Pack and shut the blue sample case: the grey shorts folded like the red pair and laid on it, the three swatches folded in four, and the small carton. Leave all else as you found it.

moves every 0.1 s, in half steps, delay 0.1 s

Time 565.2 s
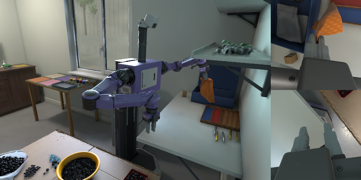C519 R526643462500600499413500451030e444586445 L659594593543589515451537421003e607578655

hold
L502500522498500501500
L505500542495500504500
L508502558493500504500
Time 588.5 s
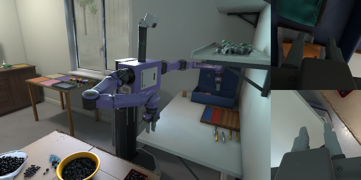C519 R526643462500600499413500451030e444585445 L704626619515599502450509414040e616572646

hold
hold
L472492518499496504504
L446486538500494508508
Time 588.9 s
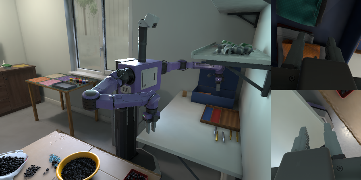C519 R527643461500600499413500451030e444585445 L704627619515599502450509414040e617572645

L426480554499492511500
L420478557499494513504
L420478555497492513500
L420478555497492513504e444492546
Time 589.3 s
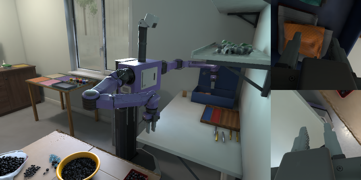C519 R526643462500600499413500451030e444585445 L692623627509600502453506412052e609572654

Re499494498 L420478555497492513500e441490543
L420480555499494513504
L420490555501492512500
L423498552501492512503
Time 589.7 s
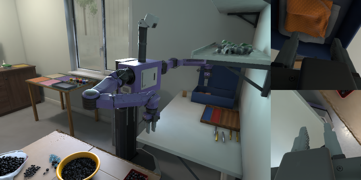C519 R527643461500600499413500451030e444585445 L678620637502600501457501410060e598570662

L424506554503490512500
L424510554503490510504
L424512554503490510500
L424512554503490510503
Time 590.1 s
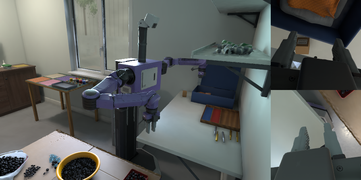C519 R527643461500600499413500451030e444585445 L664621646496600502463501407067e587569667

L423510552503490510500
L425512552505490509500
L436526547502492508500
L447544540502492506500
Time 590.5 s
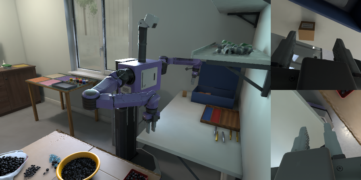C519 R527643461500600499413500451030e444585445 L651623655491600504469501405070e575568671

L456558535501494504500e463522508
Re501506502 L459562532501494504500
L462562533501494504500
L461558532501494504500
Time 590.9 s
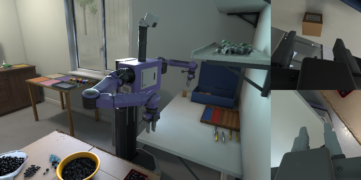C519 R527643462500600499413500451030e444584445 L643633662488599504472500404070e567570673

L473536522
L486518510
hold
hold
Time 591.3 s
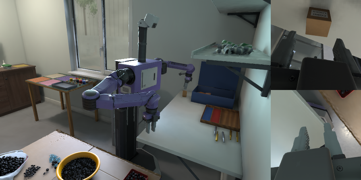C519 R526643462500600499413500451030e444585445 L638639665487599504474500403070e563573673

hold
L501514498499498498500
L503530497498494494497
L505544496498492492500
